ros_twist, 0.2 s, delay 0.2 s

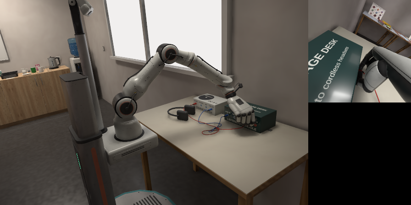R 693 -281 32, 13 -1 -99, -14 -99 -1, 0, tips 23 53 153, 26 78 155, 9 64 89, -14 60 80, -31 60 72. Base. Camera -334 -1039 660, 46 82 -34, 85 -51 -10

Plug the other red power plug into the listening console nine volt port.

twist: {linear: {x: 0.028, y: 0.006, z: 0.001}, angular: {x: 0.01, y: 0.05, z: -0.13}}
gripper: {position: 0.000}
thumb: {thumb_x: 0.000, thumb_y: 0.000, thumb_z: 0.000}
index: {index_x: 0.000, index_y: 0.000, index_z: 0.000}
middle: {middle_x: 0.000, middle_y: 0.000, middle_z: 0.000}
ring: {ring_x: 0.000, ring_y: 0.000, ring_z: 0.000}
little: {little_x: 0.000, little_y: 0.000, little_z: 0.000}
cmd_vel: {linear: {x: -0.002, y: 0.000}, angular: {z: 0.00}}
